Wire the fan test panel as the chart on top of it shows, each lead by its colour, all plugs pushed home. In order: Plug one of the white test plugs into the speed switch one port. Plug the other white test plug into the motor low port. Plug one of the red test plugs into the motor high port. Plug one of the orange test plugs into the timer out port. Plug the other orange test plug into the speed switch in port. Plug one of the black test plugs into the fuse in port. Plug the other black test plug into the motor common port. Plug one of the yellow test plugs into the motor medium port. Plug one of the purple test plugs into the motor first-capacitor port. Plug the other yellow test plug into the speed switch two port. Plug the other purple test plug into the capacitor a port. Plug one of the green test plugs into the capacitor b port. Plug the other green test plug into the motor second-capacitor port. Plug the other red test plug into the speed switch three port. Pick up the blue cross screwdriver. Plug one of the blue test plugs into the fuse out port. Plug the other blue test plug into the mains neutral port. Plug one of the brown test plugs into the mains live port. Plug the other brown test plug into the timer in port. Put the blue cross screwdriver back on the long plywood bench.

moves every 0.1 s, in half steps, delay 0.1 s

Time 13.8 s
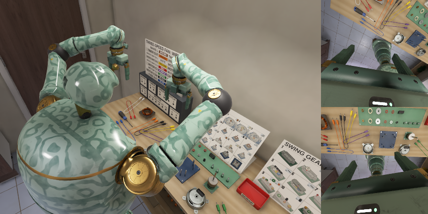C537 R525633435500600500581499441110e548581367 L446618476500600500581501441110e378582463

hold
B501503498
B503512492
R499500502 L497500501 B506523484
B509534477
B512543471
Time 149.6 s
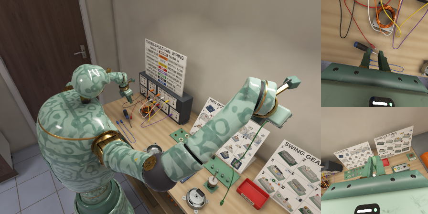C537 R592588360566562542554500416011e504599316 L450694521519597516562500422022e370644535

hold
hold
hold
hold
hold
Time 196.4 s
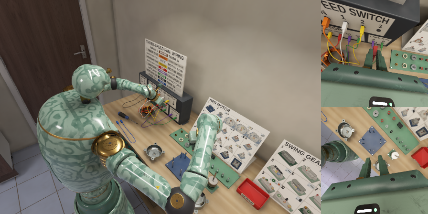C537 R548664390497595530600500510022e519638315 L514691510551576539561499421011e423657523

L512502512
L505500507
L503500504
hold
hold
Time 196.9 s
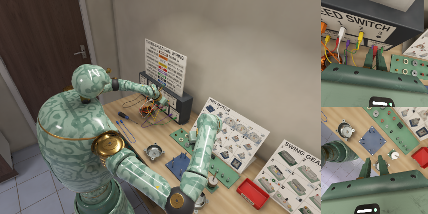C537 R548663391497595530600500510022e519638314 L518692513551576540562500422011e425657521

L497500501
hold
hold
L517512506504500497500
L533522514505500494500
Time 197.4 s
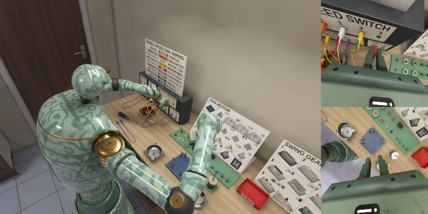C537 R548663391497595530600500510022e519638314 L519692514551576540562500422011e425657521

L531516515
L521504512502500496500
L514498511e506492496
L515500514
L512500512
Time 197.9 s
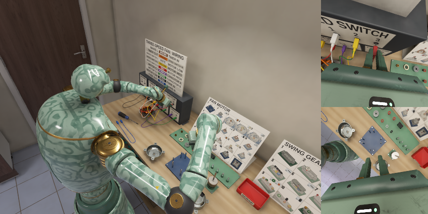C537 R548663390497595530600500510022e519638314 L525695517553574542562500422011e428659519

hold
L505500507
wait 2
L511502510500500500500
L515502514
L517504515
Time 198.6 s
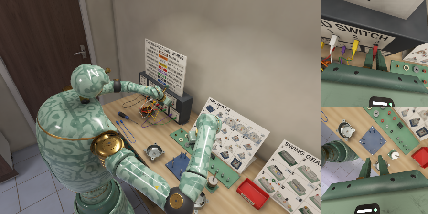C537 R548663390497595530600500510022e519637314 L526695518552575541562500422011e429658518

L515506514
hold
hold
L507502508
L501500503
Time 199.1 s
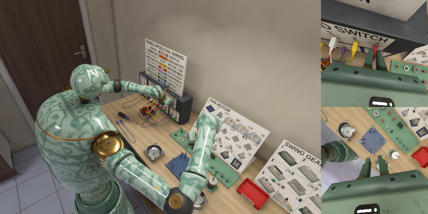C537 R547663390497595530600500510022e519637314 L527695518552575541562500422011e430658518

hold
L501500503
hold
hold
L500500500500500500511
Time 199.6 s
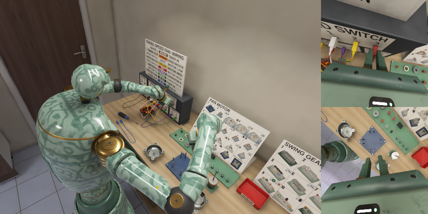C537 R548663390497595530600500510022e519637314 L527695518552574541562500422011e429658518

L496496498
L484476488
R498500504 L467454475500502500500
R492506521498494499500 L457446466491508500500
R487512540498484499504 L450448461480514504506
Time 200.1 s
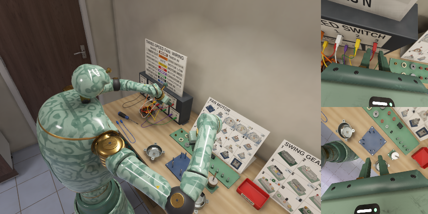C537 R548664391497595530600500510022e519637315 L523690516553574541562500421022e427656520

R488514548494464499500 L448456461473520505500
R490514544490444497503 L448462460471524506503
R486514542491436496500 L450464456466524506500
R487514540492436494503 L452466452466522506503
R489512541492436494500 L452468452466522506500
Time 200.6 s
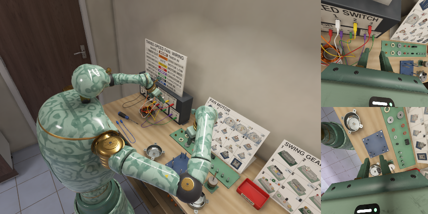C537 R545668404488597519585500552032e527638327 L508678503555583508546479414034e416652527

R489512541495434493503 L453470451463520507503
R489514541495434493500 L454470449463520507500
R489514541495436491504 L454470447463518507503
R486512542496436489500e514516558 L453472446463518507500
R487512540496436489503e512514554 L453472446463516507503
